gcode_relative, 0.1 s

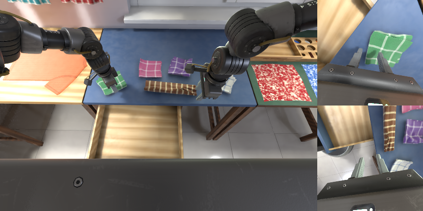R 443 -158 973, 14 14 -98, 99 0 14, 35. L 576 230 828, 6 -5 -100, 86 50 3, 45. Base. Head 0 62. Camera 115 0 1486, 47 0 -88, 0 -100 0

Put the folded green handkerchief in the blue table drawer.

T2 G91 G1 X1.9 Y0.6 Z-2.2 A-0.1 B-0.3 C-0.5 S45.1
